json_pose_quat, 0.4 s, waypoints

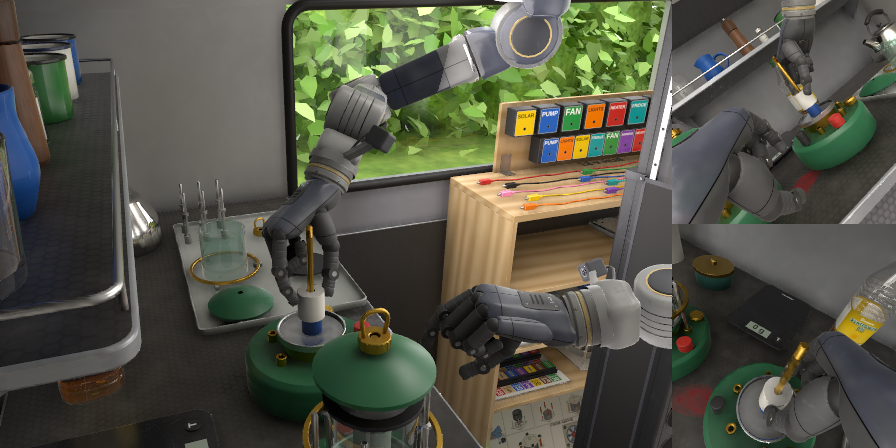R 571 -53 134, 2 35 -94, 100 -3 1, 19, tips 17 23 124, 15 68 125, 7 45 63, -10 43 56, -22 42 51. L 459 88 88, 52 -37 -77, -63 44 -64, 29, tips 15 -16 124, 15 -77 125, 6 -44 74, -10 -40 66, -21 -39 59. Base. Camera 858 524 503, -45 -80 -40, -87 50 0
{"right": {"position": [0.571, -0.053, 0.134], "rotation": [0.121, -0.704, -0.687, -0.130], "gripper": 0.019, "thumb": [0.017, 0.023, 0.124], "index": [0.015, 0.068, 0.125], "middle": [0.007, 0.045, 0.063], "ring": [-0.010, 0.043, 0.056], "little": [-0.022, 0.042, 0.051]}, "left": {"position": [0.459, 0.088, 0.088], "rotation": [0.157, -0.433, 0.834, -0.304], "gripper": 0.029, "thumb": [0.015, -0.016, 0.124], "index": [0.015, -0.077, 0.125], "middle": [0.006, -0.044, 0.074], "ring": [-0.010, -0.040, 0.066], "little": [-0.021, -0.039, 0.059]}, "base": [0.000, 0.000, 0.000]}

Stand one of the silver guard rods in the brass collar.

{"right": {"position": [0.570, -0.053, 0.155], "rotation": [0.121, -0.706, -0.685, -0.131], "gripper": 0.028, "thumb": [0.016, 0.017, 0.124], "index": [0.015, 0.076, 0.125], "middle": [0.007, 0.043, 0.071], "ring": [-0.010, 0.041, 0.060], "little": [-0.021, 0.040, 0.056]}, "left": {"thumb": [0.015, -0.017, 0.124], "little": [-0.021, -0.039, 0.060]}}
